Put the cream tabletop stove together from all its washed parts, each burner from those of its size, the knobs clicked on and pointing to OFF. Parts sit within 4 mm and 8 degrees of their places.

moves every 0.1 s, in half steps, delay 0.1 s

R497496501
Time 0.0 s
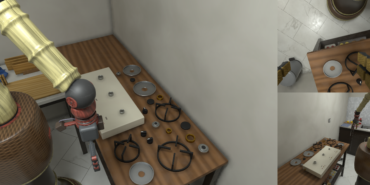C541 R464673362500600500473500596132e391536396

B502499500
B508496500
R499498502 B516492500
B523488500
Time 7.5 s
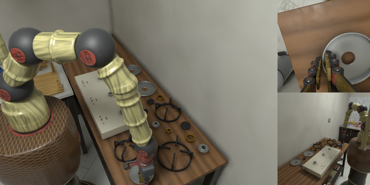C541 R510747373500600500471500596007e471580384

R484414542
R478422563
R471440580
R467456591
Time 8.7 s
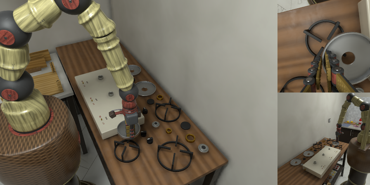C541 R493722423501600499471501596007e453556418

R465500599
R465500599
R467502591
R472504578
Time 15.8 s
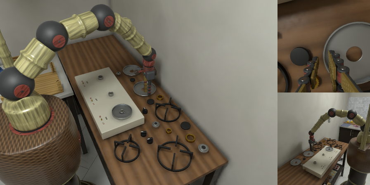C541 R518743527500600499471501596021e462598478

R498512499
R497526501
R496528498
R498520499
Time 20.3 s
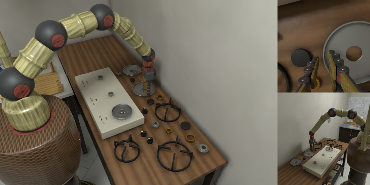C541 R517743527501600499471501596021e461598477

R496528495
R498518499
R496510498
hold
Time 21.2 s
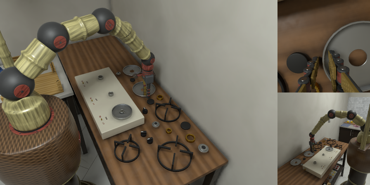C541 R517749527501600499471501596021e462602478

hold
R497496496
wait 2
R499496497502500501479
hold
R499496497500500500500
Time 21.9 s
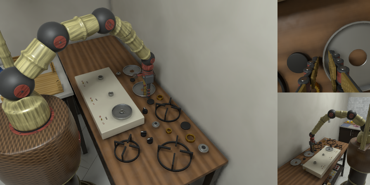C541 R517749527501600500471501596021e462602478

hold
hold
hold
hold
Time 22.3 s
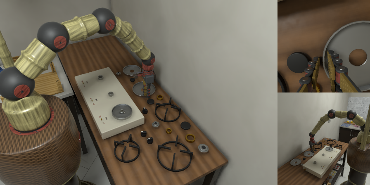C541 R517749527500600499471501596014e462602478

hold
hold
hold
R497484496
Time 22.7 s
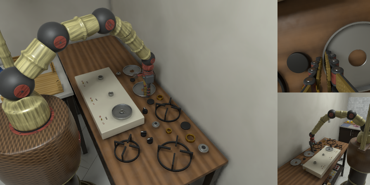C541 R517749527500600499471501596006e462602478

R497464496
R487438500
R467416503
R440414506
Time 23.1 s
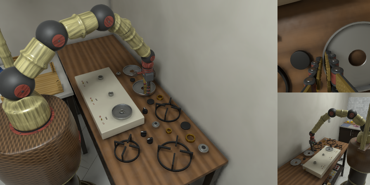C541 R516743527501600499471501596006e461597477

R416428509
R401448510
R396462512
R391472512
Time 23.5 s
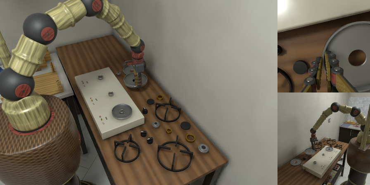C541 R499728529502600500471501596006e449580477

R390482511
R389486513
R387488512
R387490512
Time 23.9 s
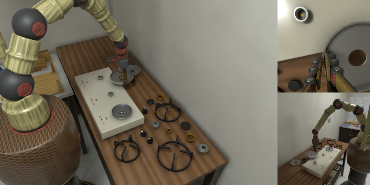C541 R476724532501600499471501596006e436572479

R389492513
R397496510
R408498510
R429504505
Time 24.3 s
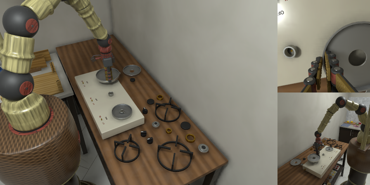C541 R452723535502600499471501596006e423568481

R454506505
R477506501
hold
hold
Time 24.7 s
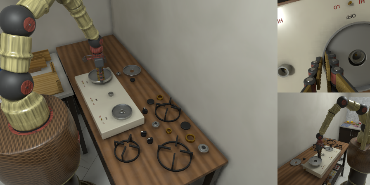C541 R441725537501600499471501596006e418568484

hold
hold
R497498501
R500500504
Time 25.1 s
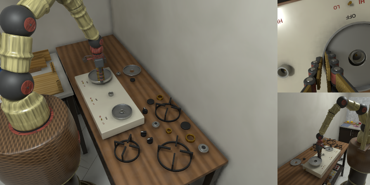C541 R441725536500600499471501596006e418568484

R501500507502500501500
R500502504
R499504502
R498506499
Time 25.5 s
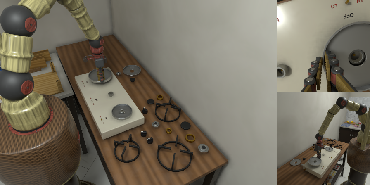C541 R441726538500600500471500596006e418569485

R498506499
R499506497
R499504497
R499506497
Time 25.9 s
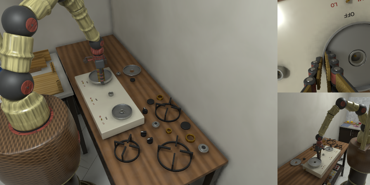C541 R441729538500600500471500596006e419571486

R499506497
R499506497
R497506496
R497506496
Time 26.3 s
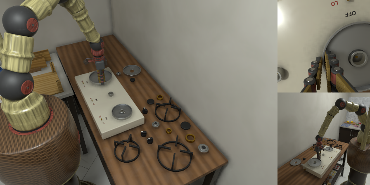C541 R442731538500600500471500596006e419572487

R497506496
R497508496
R497510496
R499496497
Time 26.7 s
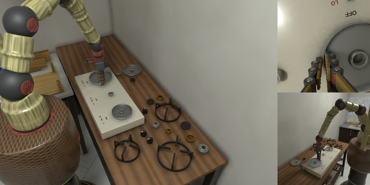C541 R441732539500600500471500596006e419573487

hold
hold
hold
hold
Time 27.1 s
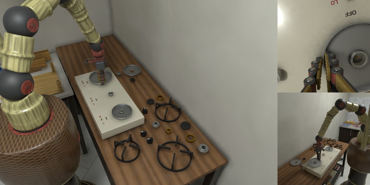C541 R442732539500600500471500596006e419573487

hold
R497498496500500500514
hold
hold
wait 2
